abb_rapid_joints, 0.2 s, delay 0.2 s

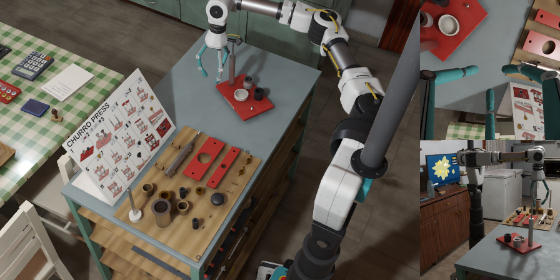R joints 93 54 -89 67 -83 92 116, 616 -359 221, 0 12 -99, 23 97 11, 48, tips 0 -30 199, 27 15 199, -26 15 200. Torso joints 463. Base. Camera -22 767 1461, 31 -54 -78, -87 -50 0
MoveAbsJ [93.1,54.2,-89.3,66.5,-83.5,91.8,116.0], vmax, fine, tool0;
g_MoveTo 47.8;
Set_thumb [0.0,-30.1,199.4];
Set_index [26.7,15.2,199.3];
Set_middle [-26.0,15.0,199.9];
Set_torso [462.7];
Set_base [0.0,0.0,0.0];

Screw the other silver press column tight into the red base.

MoveAbsJ [86.8,49.9,-87.1,74.4,-82.5,84.8,88.5], vmax, fine, tool0;
g_MoveTo 47.7;
Set_thumb [0.0,-30.2,200.1];
Set_index [26.8,15.4,199.3];
Set_middle [-26.1,15.1,199.8];
Set_base [0.0,0.1,0.0];
